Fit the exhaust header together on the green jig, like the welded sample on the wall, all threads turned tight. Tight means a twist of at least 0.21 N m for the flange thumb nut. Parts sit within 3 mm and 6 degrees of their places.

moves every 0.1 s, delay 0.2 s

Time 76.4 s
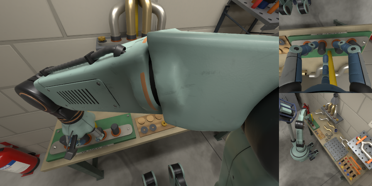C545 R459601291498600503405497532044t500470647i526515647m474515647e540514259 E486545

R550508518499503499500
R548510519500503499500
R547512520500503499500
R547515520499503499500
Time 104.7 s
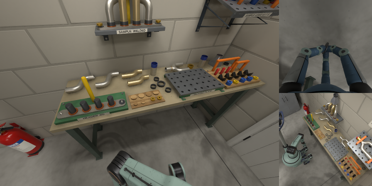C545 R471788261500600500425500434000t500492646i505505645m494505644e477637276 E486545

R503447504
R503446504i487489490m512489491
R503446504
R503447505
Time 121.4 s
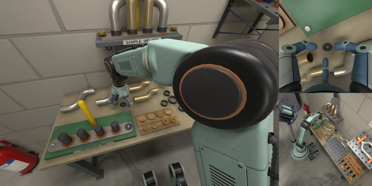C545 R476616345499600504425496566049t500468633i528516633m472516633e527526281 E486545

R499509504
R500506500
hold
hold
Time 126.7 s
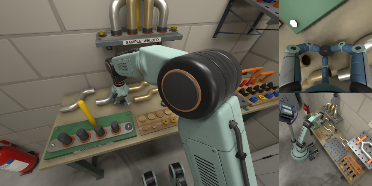C545 R475621350500600500430500571031t500476632i520511632m479511632e525530284 E486545

hold
R500500500
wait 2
R501497495
R500492490
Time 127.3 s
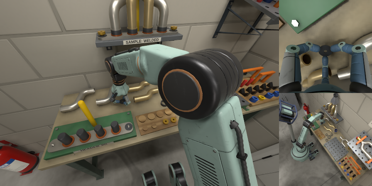C545 R475620350500600500430500571031t500476632i520511632m479511632e525530284 E486545

R493481484
R484470481
R476462480
R473459481
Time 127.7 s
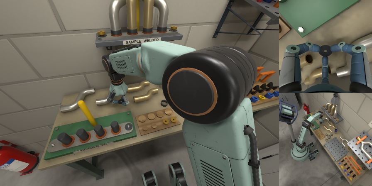C545 R471612343500600500430500571031t500476632i520511632m479511632e526526280 E486545

R471459482500499500500
R469459482
R468460483499500499500
R467461483
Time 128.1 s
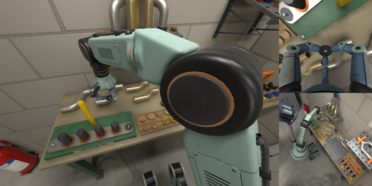C545 R459594335500600501429499571031t500476632i520511632m479511632e523525276 E486545

R466464483499500500500
R463467480498500500500
R461478476
R458488472498500500500
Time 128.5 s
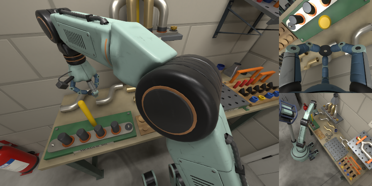C545 R444577327501600499430501571031t500476632i520511632m479511632e511531277 E486545

R460500469
R461513467
R465523466
R469529467
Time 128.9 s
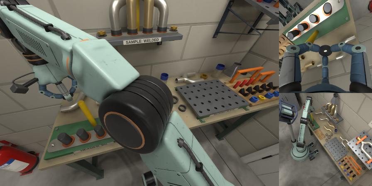C545 R426577314502600498430503571031t500476632i520511632m479511632e497540274 E486545

R473532468
R476537468500500501500
R480539470
R482541471
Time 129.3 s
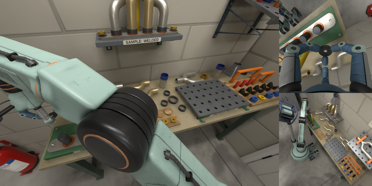C545 R414591299502600498430502571031t500476632i520511632m479511632e493541269 E486545

R486542475
R490540480
R494529488
R498518496
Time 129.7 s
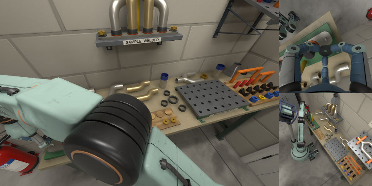C545 R408609288501600498430502571031t500476632i520511632m479511632e490541266 E486545

R500508500
hold
hold
hold
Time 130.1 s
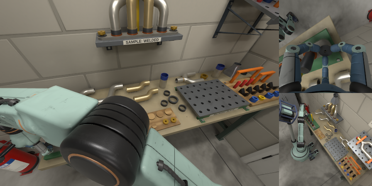C545 R407614287501600498430502571031t500476632i520511632m479511632e490542266 E486545

hold
hold
Rt500503498i496496498m505498498
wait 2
R501504501
R501509501
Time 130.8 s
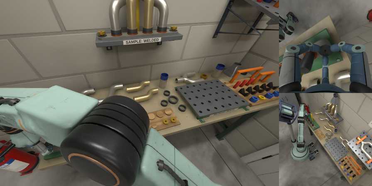C545 R407614287501600498430502571031t500476632i521511633m480511632e490542266 E486545

R501513501
R500513500
R500512500t500502499i496499498m503498499
hold
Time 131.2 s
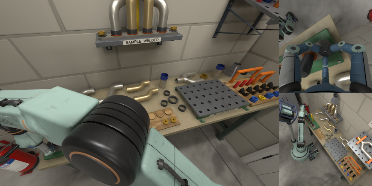C545 R407619287501600498430502571030t500477632i521510632m480511632e490542266 E486545

hold
hold
Rt500501499i498499499m502499499
Rt500500499i500500501m501500500
Rt500498500i502501500m498501500
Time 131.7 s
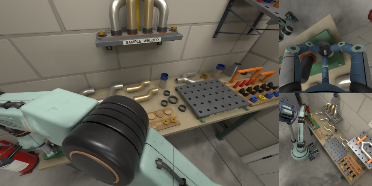C545 R407620287501600498430502571030t500477632i521510632m480511632e490543267 E486545

Rt500495500i504502500m496502500
Rt500492502i507505500m493504500
Rt500494501m494504500
Ri503503500
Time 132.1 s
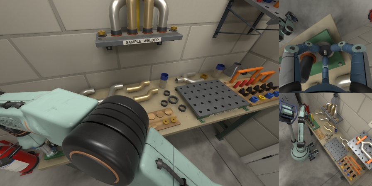C545 R407619287501600498430502571036t500473632i523512632m478512632e490543267 E486545

hold
Ri500501500
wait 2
R500488500
R500478499
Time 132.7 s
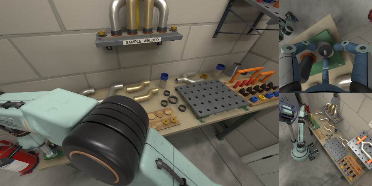C545 R407619287501600498430502571047t500468632i527516633m473516632e490543267 E486545

R500483499
hold
hold
hold
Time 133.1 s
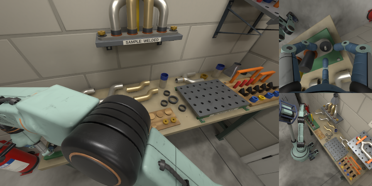C545 R407613287501600498430502571047t500468632i527516633m473516632e490542266 E486545

Rm500500501
Rt500494506i505503506m495503506
Rt500482513i519511514m481511514
Rt500463514i529517514m471517514
Rt500463508i533519508m467519508
Rt500471501m478513502
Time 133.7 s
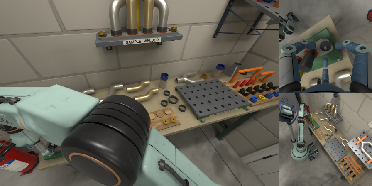C545 R407613287501600498430502571074t500455643i539523643m460523643e490542266 E486545

Rt500484498i515509498m485509498
hold
hold
hold
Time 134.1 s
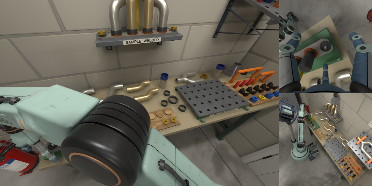C545 R407613287501600498430502571142t500419647i569540647m431540647e490542266 E486545

Rt500506500i495497500m505497500
Rt500513500i490494500m511494500
Rt500512500i490494500m510494500
Rt500509500i491494500m510494500
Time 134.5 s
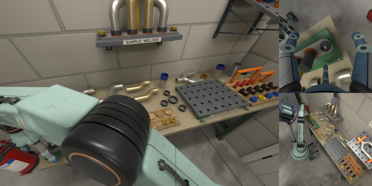C545 R407613287501600498430502571140t500422647i567539647m432539647e490542266 E486545

Rt500506500i491494500m510494500
Rt500505500i490494500m510494500
Rt500505500i490495500m510494500
Rt500507500i490495500m510494500
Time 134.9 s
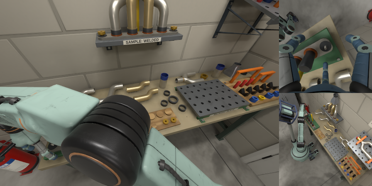C545 R407613287501600498430502571111t500434647i555531647m446531647e490542266 E486545

Rt500508500i490495500m510494500
Rt500508500i490494500m510494500
Rt500508500i490494500m510494500
Rt500509500i490494500m511494500
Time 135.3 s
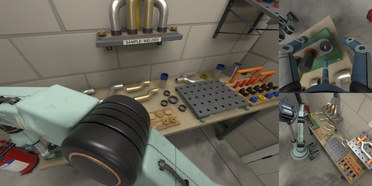C545 R407613287501600498430502571087t500443647i543525647m458524647e490542266 E486545

Rt500509500i490494500m506497500
Rt500511500i495497500m505497500
Rt500512500i496498500m503498500
Rt500502499i498498499
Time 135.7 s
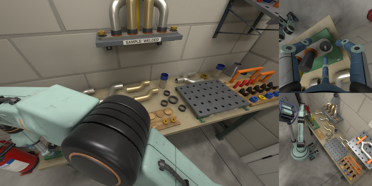C545 R407613287501600498430502571063t500454647i531518647m468518647e490542266 E486545

Rt500504499i493496498m507496498
Rt500505500i499500500m501500500
Rt500504499i497499499m503498499
Rt500507498i495497498m506497498
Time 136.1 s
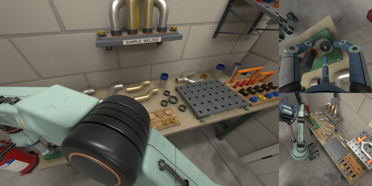C545 R407613287501600498430502571050t500462646i526515646m473515646e490542266 E486545

Rt500502500i502501500m498501500
Ri504502501
hold
hold
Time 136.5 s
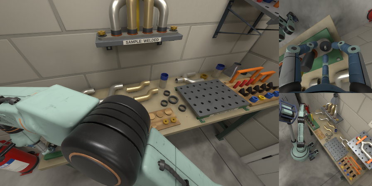C545 R407613287501600498430502571044t500468646i525515645m475515645e490542266 E486545

R501492500t500504500i497498500m503498500
R504482499500499501500
R510469497501498502500t500505500
R517459497501498503500t500502500i498499500m502499500
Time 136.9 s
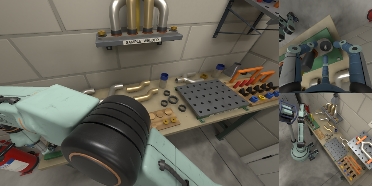C545 R408611287501600498429502571046t500469646i527516646m473515646e492540266 E486545

R531461498501499503500t500505498i494496498m506496498
R543470500500499502500t500501500i499499500m501500500
R550482503500499502500t500504499i496497499m504498499
R554492505499500501500t500498501i502501501m498501501
